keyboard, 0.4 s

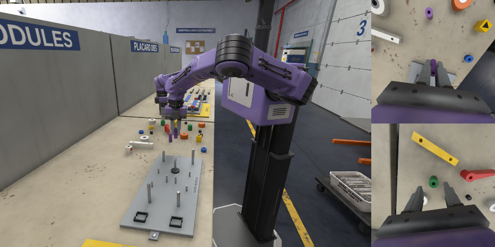R -141 372 1155, 0 100 0, 32 0 -95, 50. L -40 342 801, -1 100 0, 100 1 2, 17. Base. Camera 1307, 1 35 94, 100 -2 0

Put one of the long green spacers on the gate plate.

L> a9 r7 s104 q23 x17
